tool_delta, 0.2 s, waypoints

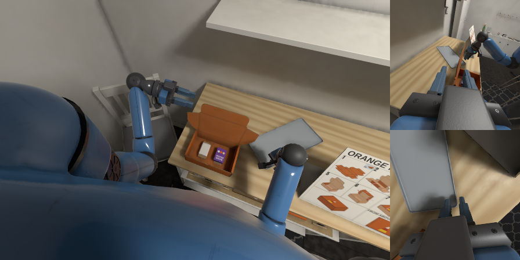R 370 706 214, 20 97 15, 41 5 -91, 22. L -16 493 419, 95 24 -18, -18 -2 -98, 40. Base. Camera 768, 0 87 49, 100 0 0

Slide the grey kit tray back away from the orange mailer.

R500500500500500500500 L500499500501500500500 B500500500
